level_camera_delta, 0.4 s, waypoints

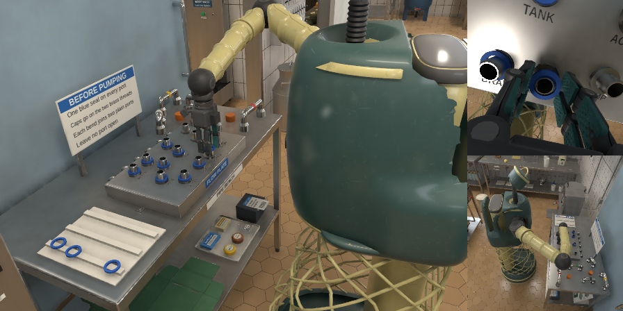R -127 663 1181, 1 100 0, 46 0 89, 38. Base. Camera 750, -3 51 86, 100 6 0

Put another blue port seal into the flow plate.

R501516499500500500515 B500500500
